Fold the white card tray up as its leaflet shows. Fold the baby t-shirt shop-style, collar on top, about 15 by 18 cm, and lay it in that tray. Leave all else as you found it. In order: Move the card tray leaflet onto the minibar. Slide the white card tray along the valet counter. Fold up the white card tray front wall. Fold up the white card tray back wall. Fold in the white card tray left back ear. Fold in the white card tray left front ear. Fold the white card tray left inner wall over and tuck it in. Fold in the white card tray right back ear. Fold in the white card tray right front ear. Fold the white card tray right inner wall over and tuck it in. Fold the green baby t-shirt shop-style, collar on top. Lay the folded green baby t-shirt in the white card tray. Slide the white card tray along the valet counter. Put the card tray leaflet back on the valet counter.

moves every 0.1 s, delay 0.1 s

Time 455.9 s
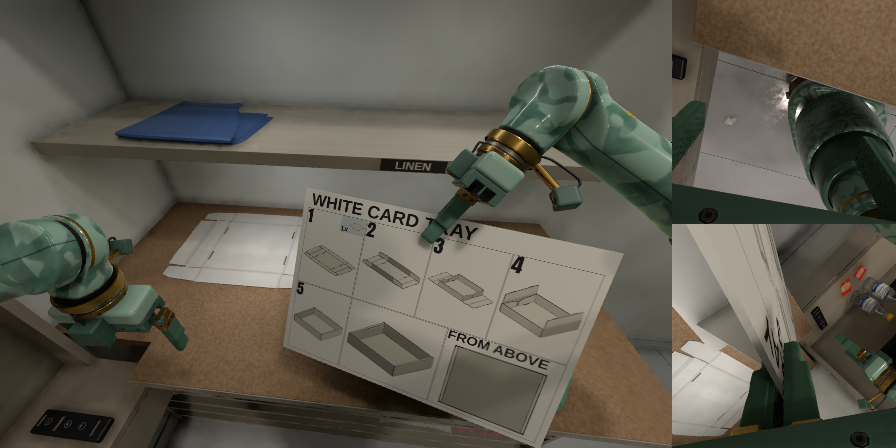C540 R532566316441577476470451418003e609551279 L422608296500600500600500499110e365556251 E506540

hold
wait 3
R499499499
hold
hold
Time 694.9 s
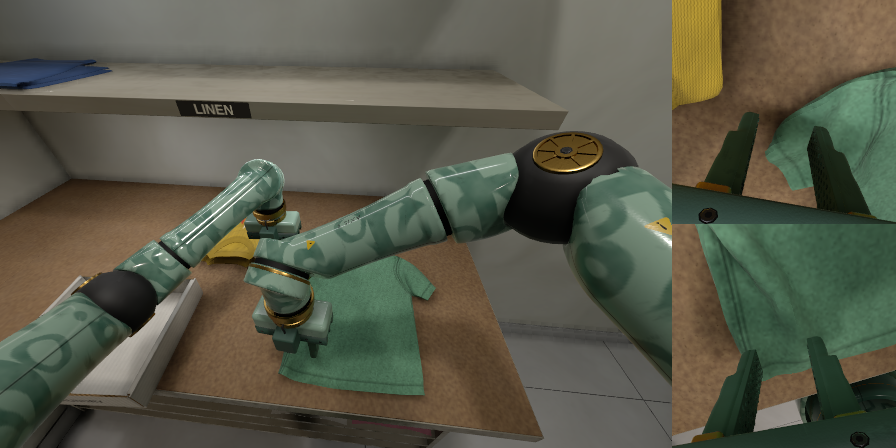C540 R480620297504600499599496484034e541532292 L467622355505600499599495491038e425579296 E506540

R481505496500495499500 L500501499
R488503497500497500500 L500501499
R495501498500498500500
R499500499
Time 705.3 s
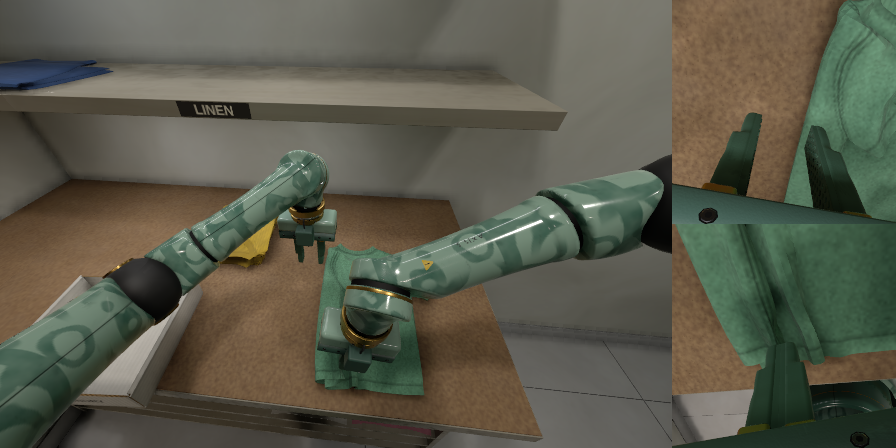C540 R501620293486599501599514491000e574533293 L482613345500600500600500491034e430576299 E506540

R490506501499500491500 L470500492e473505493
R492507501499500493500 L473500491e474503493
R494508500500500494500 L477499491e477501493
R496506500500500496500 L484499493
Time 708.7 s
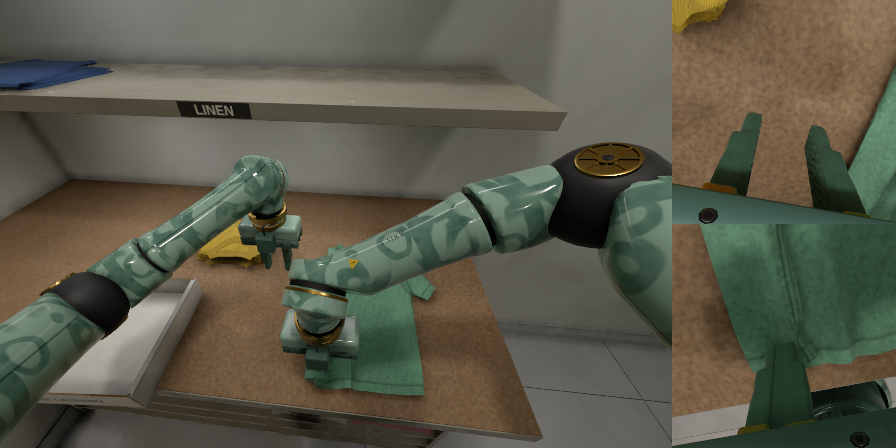C540 R493622294500600500600500491000e558533295 L468613341500600499600500491034e416576295 E506540

Le486473507
L499499499e487471507
Le490470507
L500499499e492470506
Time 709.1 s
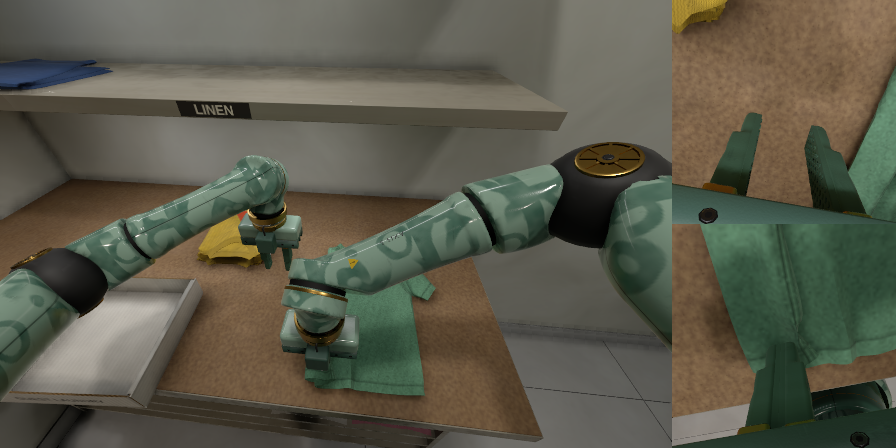C540 R493622294500600500600500491000e558533295 L468613341500600500600500491034e410563298 E506540

L500499499500499500500e495468506
Le497469505
Le499471504
hold
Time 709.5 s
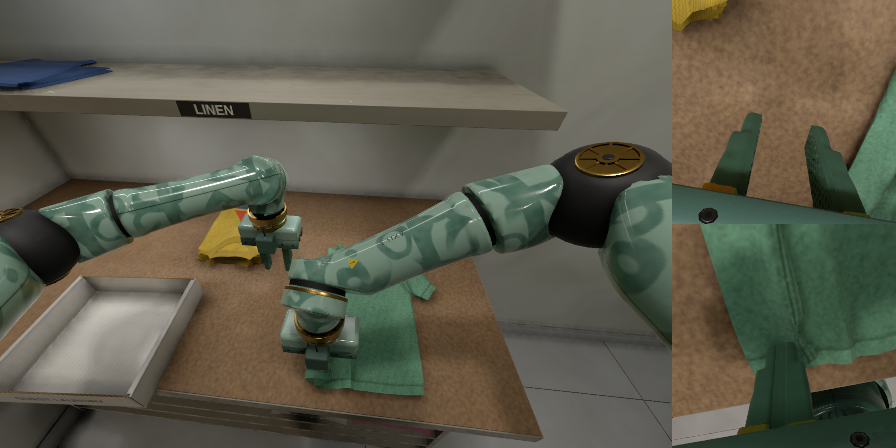C540 R493622294500600500600500491000e558533295 L468613341500600500600500491034e409551300 E506540

Le500492501
hold
L500499500
hold
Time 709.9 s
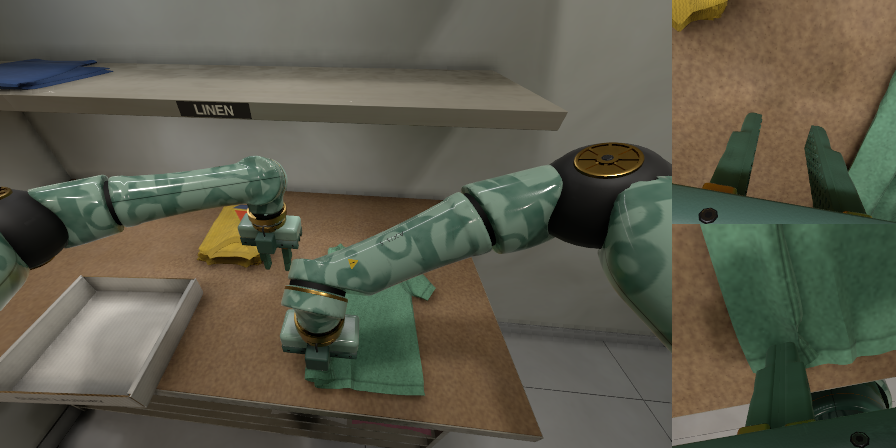C540 R493622294500600500600500491000e558533295 L468613341500600500600500491034e409548301 E506540

R501499500 L500499499
R504499500 L500499497
R510497501500500500510 L500500495
R519495503500500500507 L501500492
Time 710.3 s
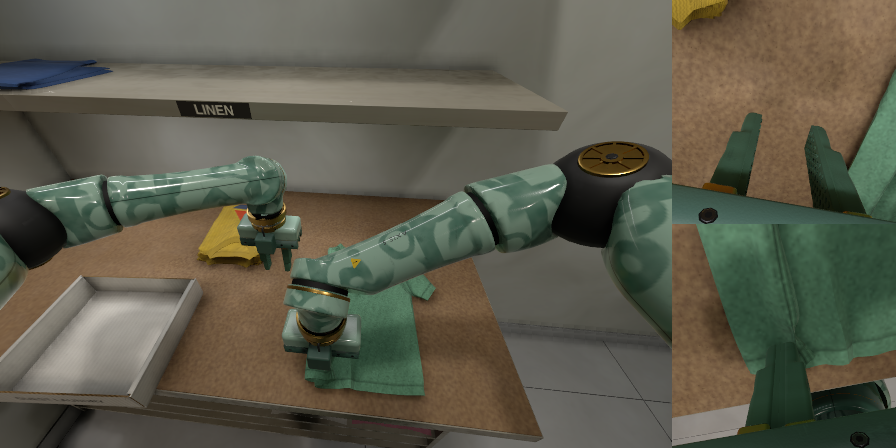C540 R495622294500600500600500491005e560532294 L468613340500600500600500492034e408548300 E506540

R527494504500500500505 L501501488
R533493505 L501501485
R537491506500500500504 L501501483
R539491506 L501501482
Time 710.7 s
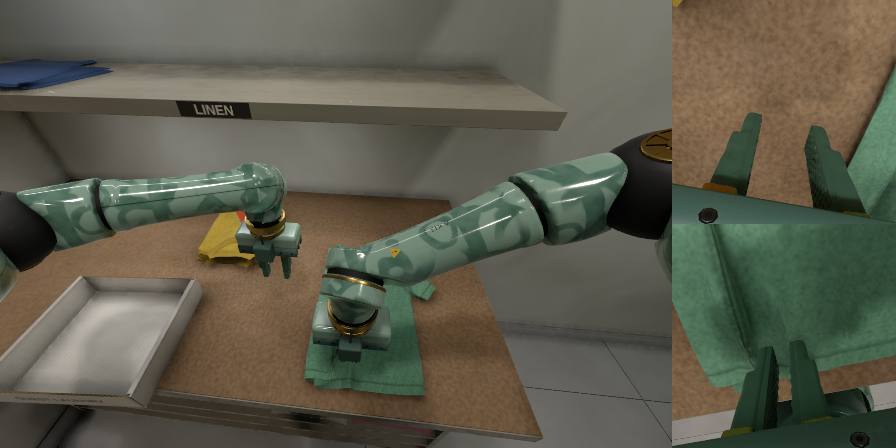C540 R508619297499600500600501491014e573529293 L468614334500600500600500491034e406548299 E506540

R539492507500500499505 L502501482
R537493509 L504501481
R534493512500500500504 L507501479
R531496517 L511502476
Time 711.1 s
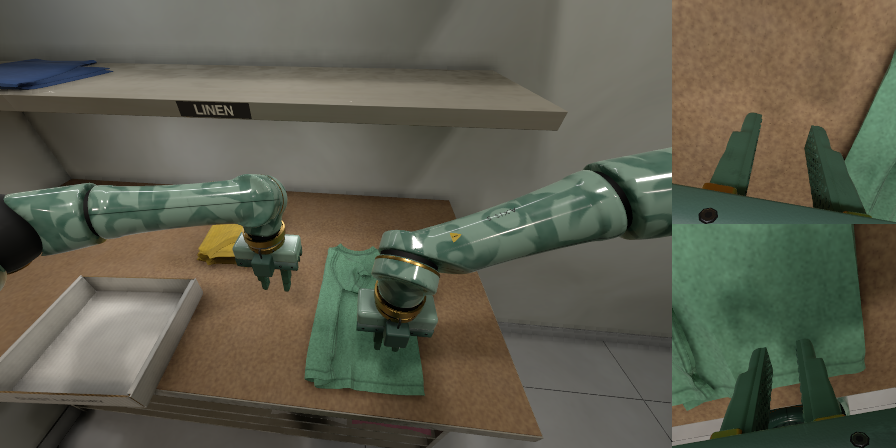C540 R524616301500600500600500491023e587525288 L470614326500600500600500491034e404548298 E506540

R528498523500500499504 L515502473
R525500528 L519503471500500501500
R523502531500500500503 L522503469
R523503532500500500500 L525503468
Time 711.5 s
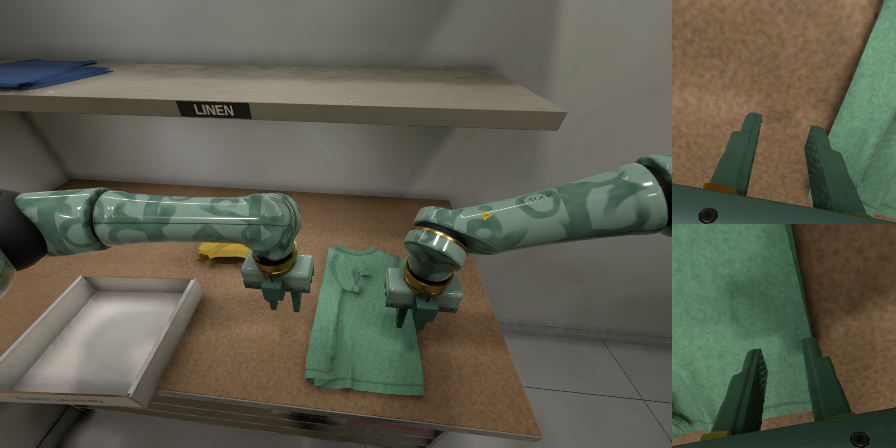C540 R535616313500600500600500491030e593525285 L478616313499600500600501491034e408548300 E506540

R523502532500500500504 L525502468
R521502532 L525502469
R519502530 L526502472
R516502526 L529503476500500500500
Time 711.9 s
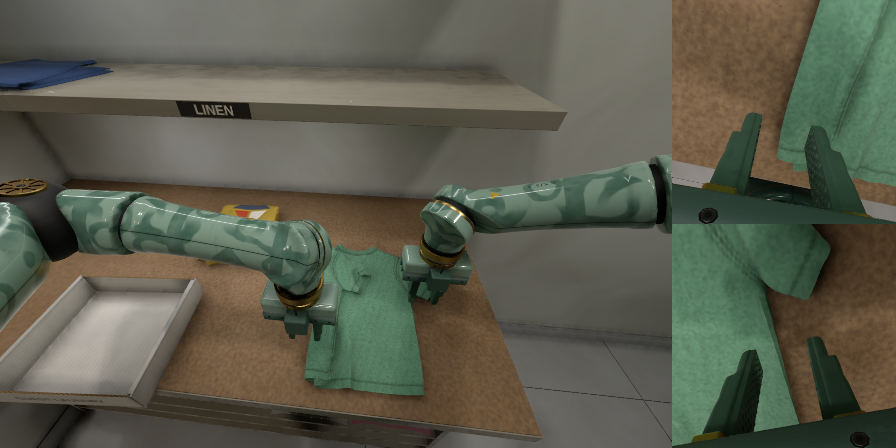C540 R544617326500600499600500491034e595528285 L489617300500600500600500492034e418548304 E506540

R513502523501500500503 L532503480e535504507
R509503518501500501500 L535503486500500501500e538505506
R505503515 L537503490
R504503513500500501500 L539503492500500501500
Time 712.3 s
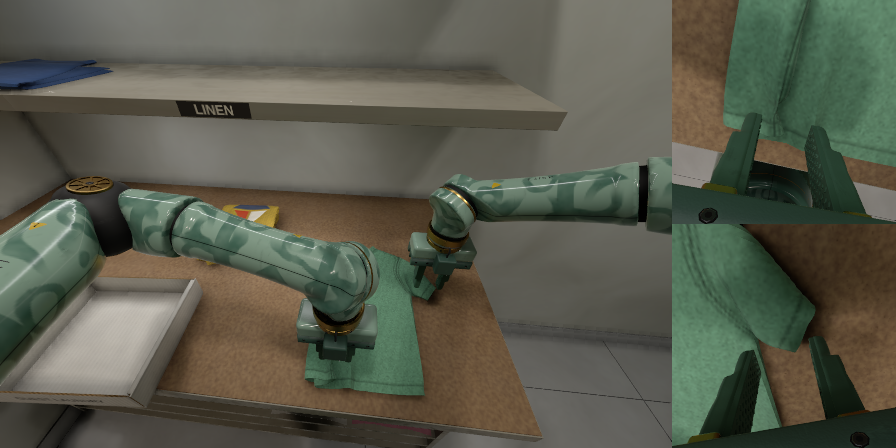C540 R548618335499600500600501491037e593531286 L504618294498600500600502491034e435549307 E506540

R503502512500500501500 L539503492
R504502512501500501500 L539502493501500501500
R503502513501500501503 L539503493
R503503512 L539503493e539507492
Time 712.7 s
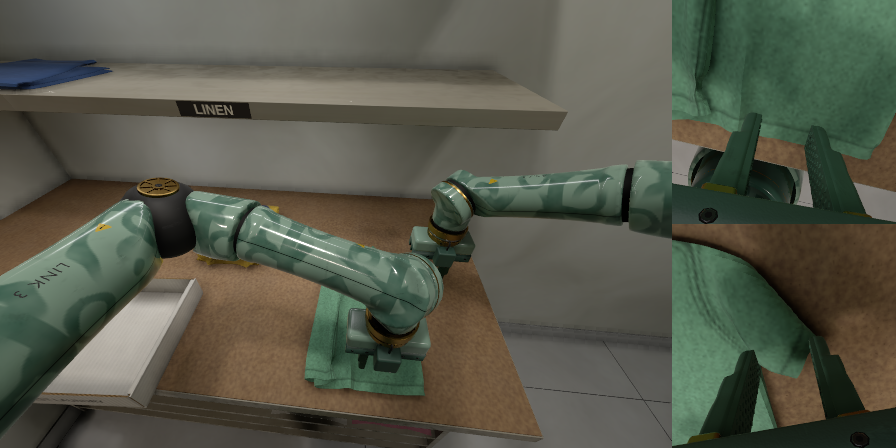C540 R550619340497600500600503491040e592534288 L520619291496600500600504492034e454549305 E506540

R503504511500500501500 L537504493500500500500e536508490
R503503511501500502500 L532504494500500501500e533507489
R503503509 L526504495
R502504504 L516506497
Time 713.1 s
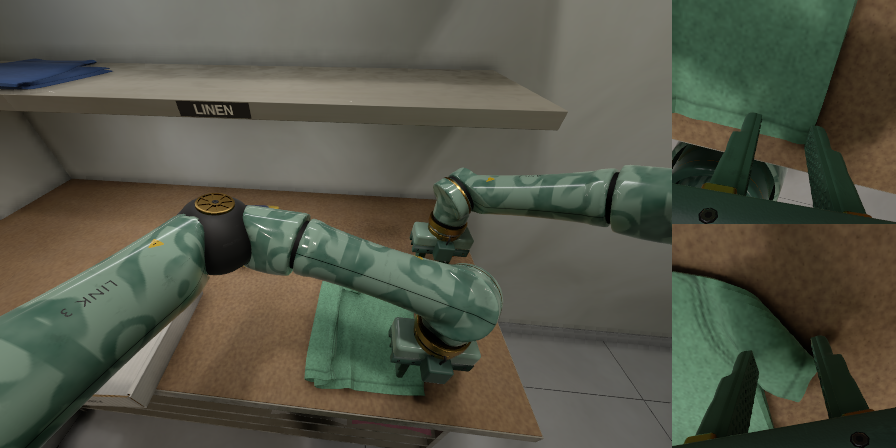C540 R551621345495600500599505491040e590537289 L534621288494600500599506492034e468552301 E506540

R500503502 L506506499
R499502500 L500504500
hold
hold
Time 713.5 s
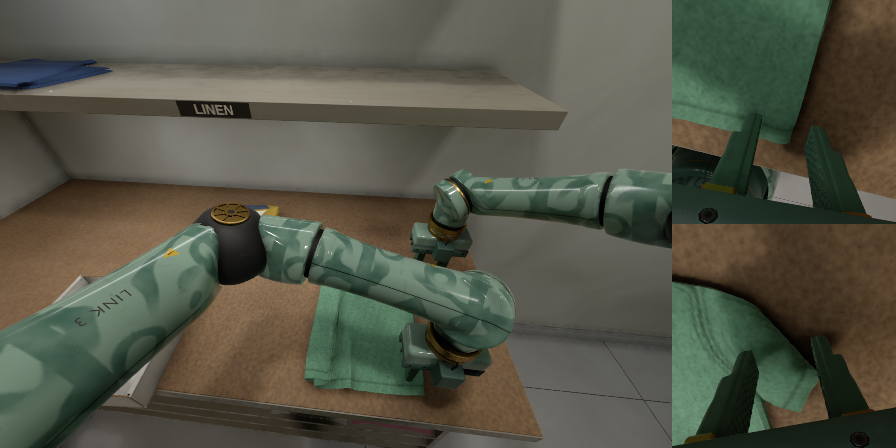C540 R551622345495600501599505491040e590537289 L536623288495600500599505492034e469553300 E506540

R500500500 L501500499
R500503502 L502503499
R500507504 L503507499
R500509503 L502509499
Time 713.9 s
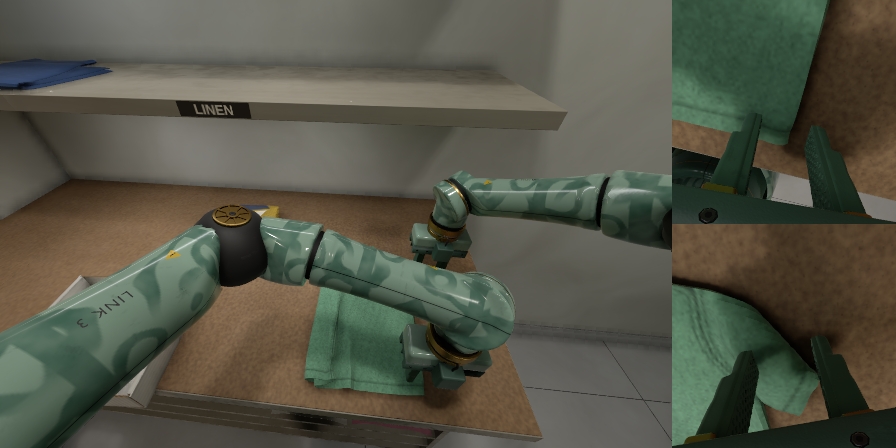C540 R551624346495600500599505491040e589539289 L537625288495600500600505492034e470554299 E506540

R500509501 L500509499
R500508500 L499508499
R500507500 L500507499
R500505499 L500506500
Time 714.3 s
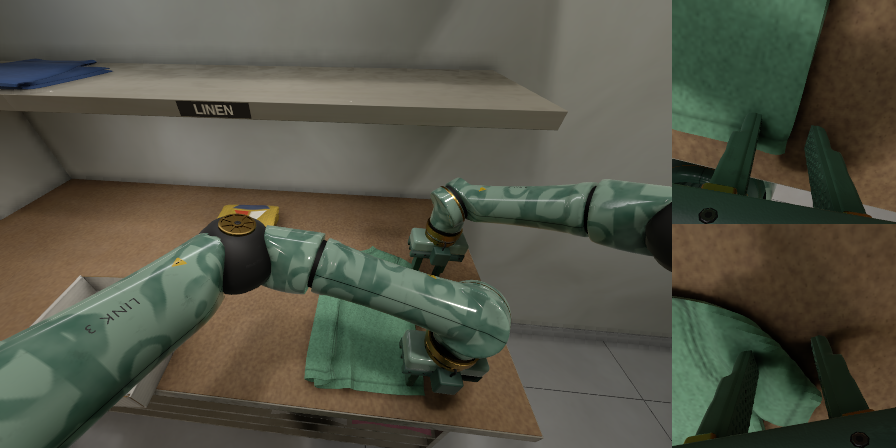C540 R551628347495600501599505491040e588542290 L537629288495600500600505492034e470557299 E506540

R500504499 L500504500
R500503499 L500503500
R500503500 L500502500
hold
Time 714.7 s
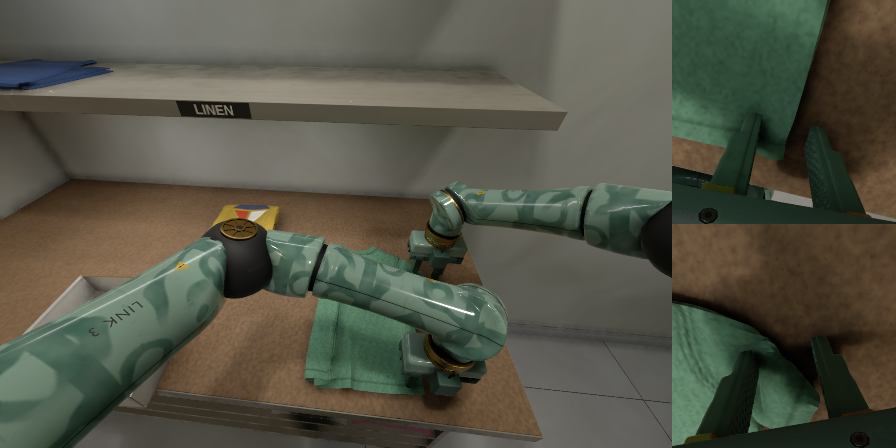C540 R551629347495600501599505491040e588542290 L537630288495600500600505492033e470558299 E506540

hold
hold
R498502500499500500495 L499502500500500500496
R497502500499500500489 L498502500500500500492
R497502500 L497502500
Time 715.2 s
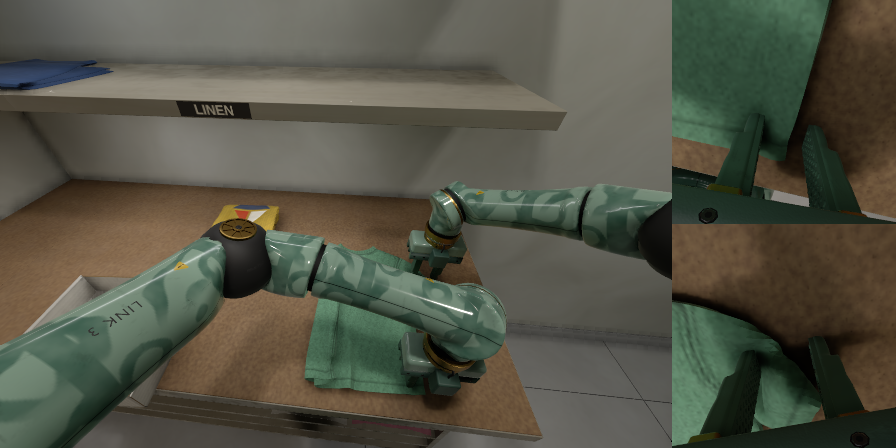C540 R551629347494600500599506491029e587543290 L537630288495600500600505492026e470558299 E506540

R497502499500500499495 L496502500500500501495
R496502499 L496502500
R496502500500500499494 L496502500500500500495
R496502500 L496501500
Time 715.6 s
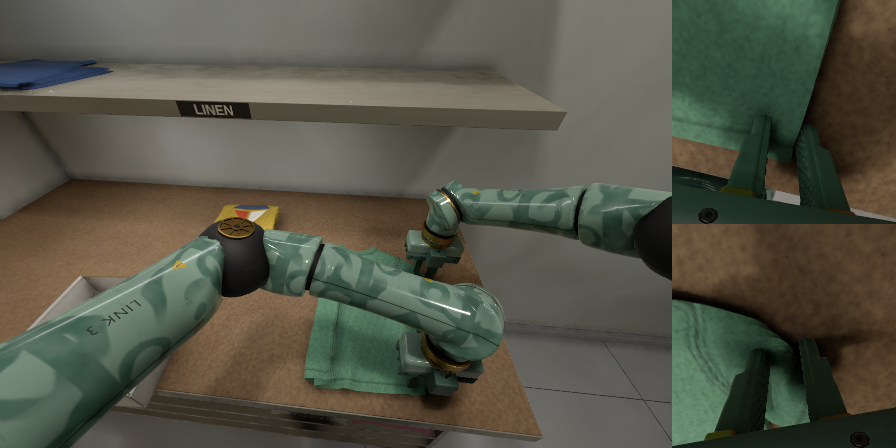C540 R549629347495600501600505491018e586543291 L535630288495600500600505492015e469558299 E506540

R497502500500500500494 L497502500500500500496
R496502499 L496502501
R497502499500500500497 L496502501500500500497
R496502500 L496502501
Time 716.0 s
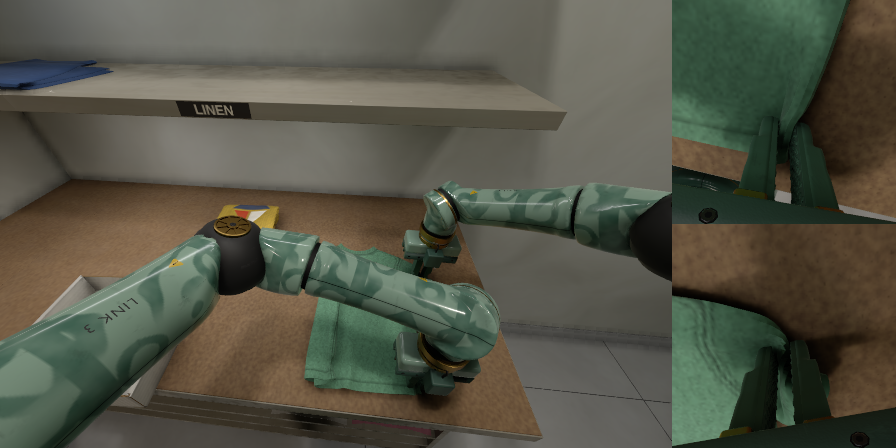C540 R548629347495600501600505491008e585543291 L534630288495600500600505491006e468558300 E506540

R496502500499500500495 L497502501500500500495
R496502500 L497502500
R497502499 L497502500
hold
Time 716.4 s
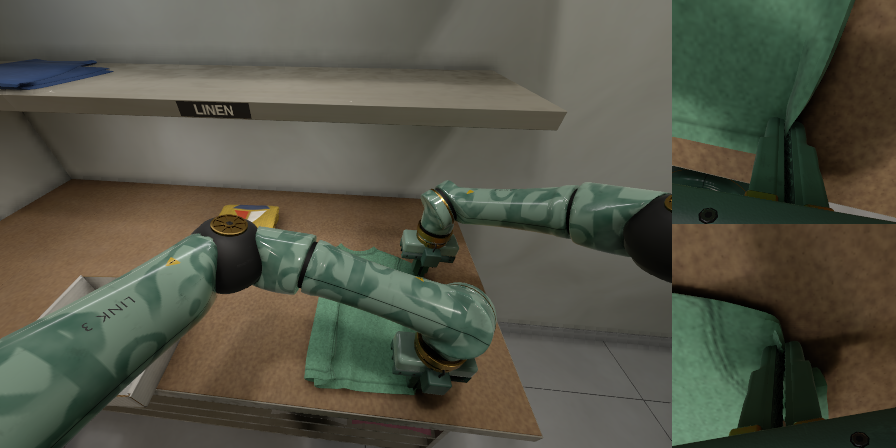C540 R547629347495600500600505491004e584543291 L534630288495600500600505491003e467557300 E506540

hold
hold
R498498500501500500500 L498499500
R497493500502500500500 L497496500
R497489500503500500500 L498494500
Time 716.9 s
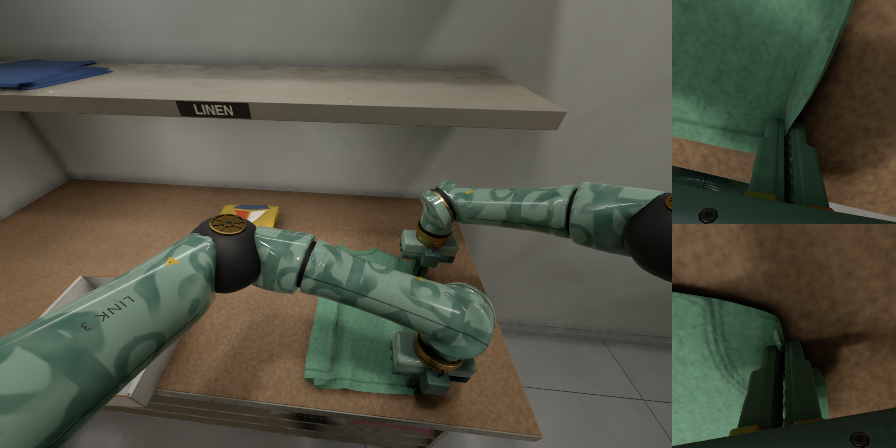C540 R547628347495600501600505492004e585541291 L533629288495600500600505491003e466557300 E506540

R497486500503500500500 L498492500
R496485501503500500500 L498491500
R494486501504500499500 L497491500
R492485501504501498500 L495491500500500497500
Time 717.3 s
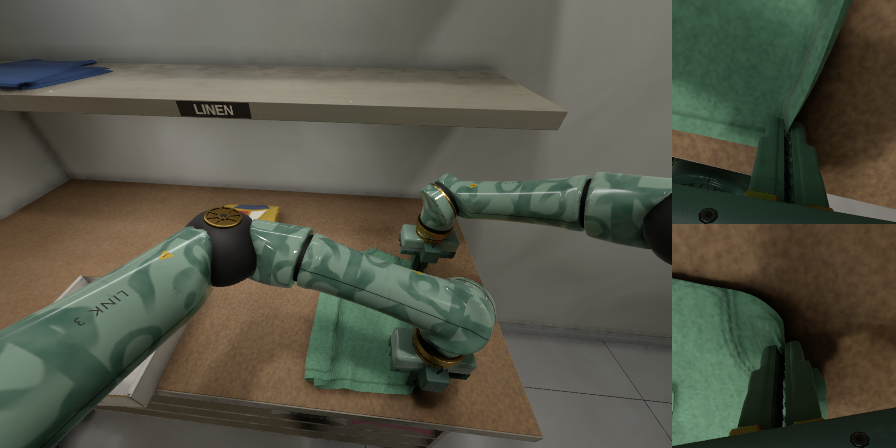C540 R545622348496600506600505492004e586537290 L532626288495600500600505491003e466554301 E506540

R490485501504501497500 L494491499500500494500
R487485502504500496500 L493492499499500492500
R486487501504500495500 L493492500499500491500
R484488502504501495500 L491493501499500491500
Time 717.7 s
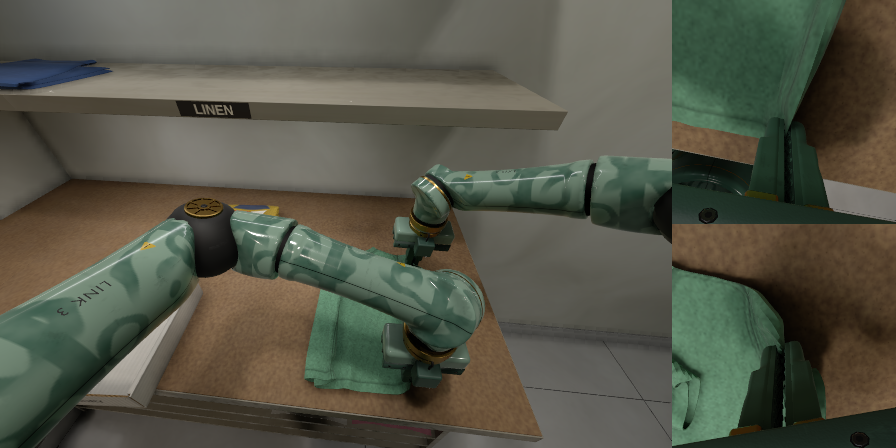C540 R540616348501599512600501491004e583532291 L530622289504600499600496491003e457554304 E506540

R483489502504501495500 L490493500499500491500
R481490502504501495500 L490494500499500491500
R479493502504501495500 L489495500499500491500
R479495502504501496500 L489497500499501491500
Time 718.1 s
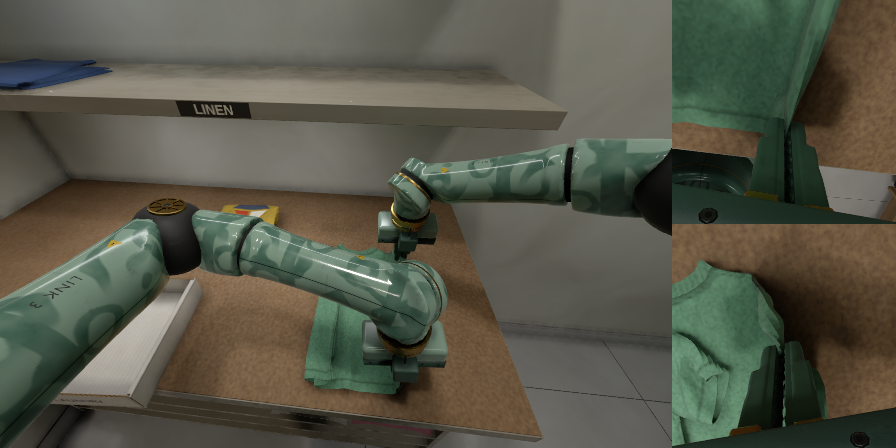C540 R533612349508598518599494490004e574528292 L526620289518598498598482492003e444557305 E506540

R479497502503501496500 L489499501499500491500
R479499503501501495500 L489500501499500491500
R479502503500501495500 L489501500499500491500
R480504502500501496500 L489502500499500491500
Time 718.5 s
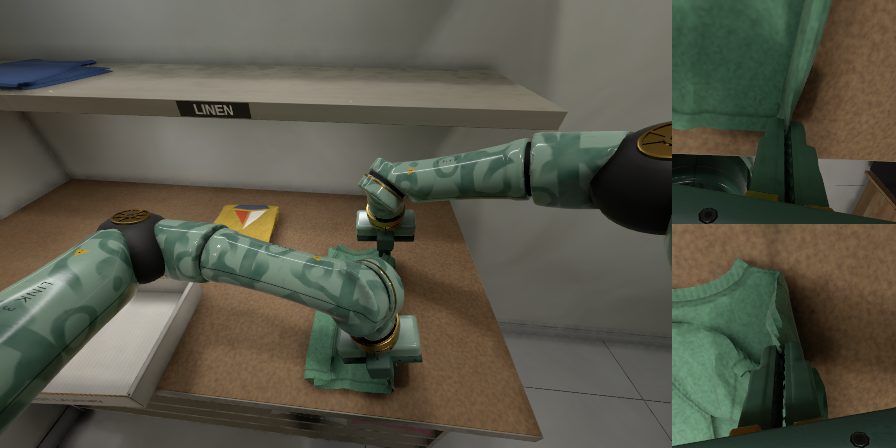C540 R524611351515597521598487488004e563529294 L521619289531595497595469492003e432562304 E506540

R482505502500501496500 L490503500499500491500
R484507502500501496500 L491504500499500491500
R485509502500500496500 L492505500499500491500
R487509502500500496500 L494506500499500492500
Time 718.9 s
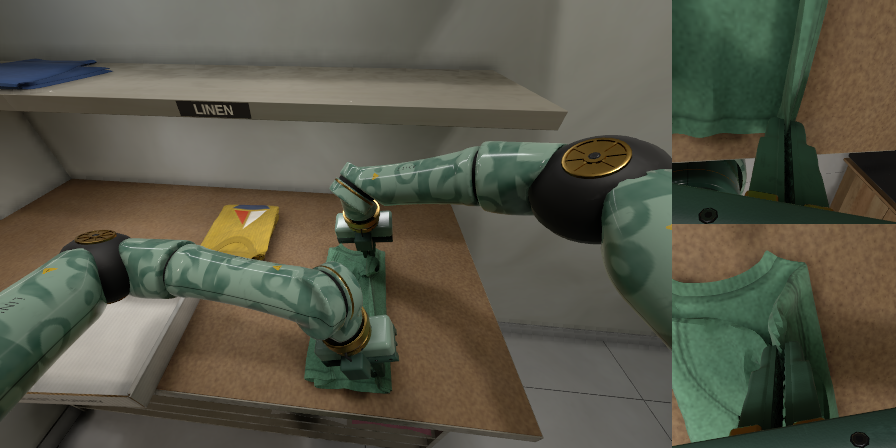C540 R516614352521596520597481487004e552533294 L517620290543590496590456492003e420568300 E506540

R489510501500501496500 L495506500499500492500
R492510501500501496500e485518498 L495506500500500492500
R494511501500501496500e488519497 L496506500500500493500
R496511501e488517499 L497506499500500494500
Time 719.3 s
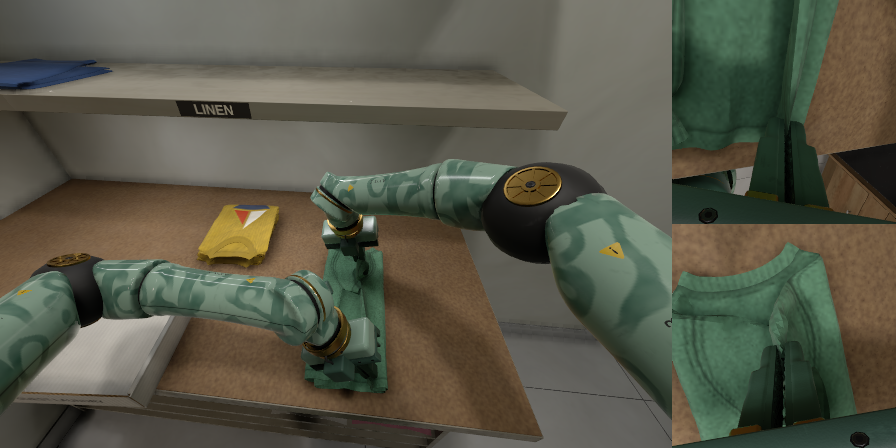C540 R512619352527594519596476486004e544541294 L514623290554584495584446493003e412573295 E506540

R497510501500500498500e490514498 L498506499499500495500
R498509500e493512499 L499505499
R499508500501500499500e496510499 L500505500500500499500
Re499506500
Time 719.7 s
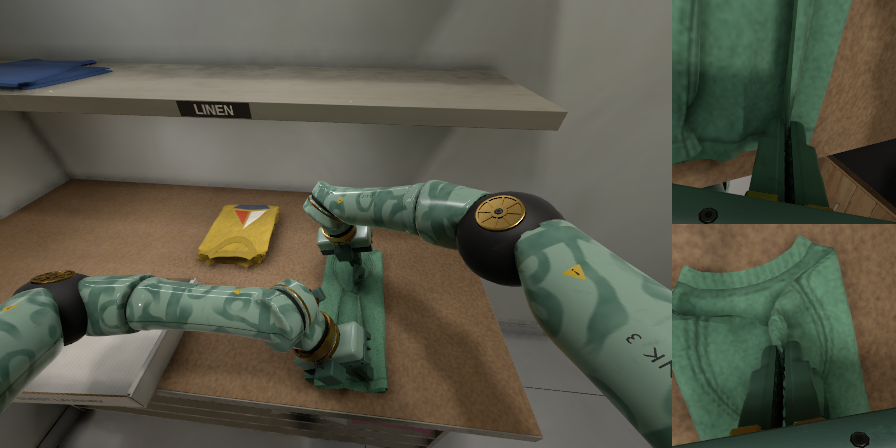C540 R511623353529594519595473486004e542546293 L514626290558581495581441493003e410576293 E506540

R500501499
hold
hold
R498499500499500501510 L500498499500500500510
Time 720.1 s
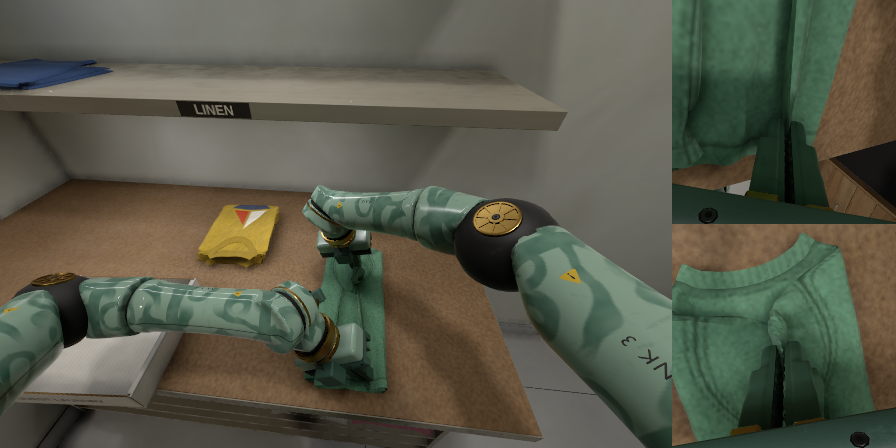C540 R511624353530594520595473485004e542546293 L514626290558581495581441493003e410576293 E506540

R495498500500500502518 L499496499500500500517
R491499497500499504500 L497496500500500501500
R488499495501499506500 L494496500500500502500
R486500493501498508500 L491496501500500503500
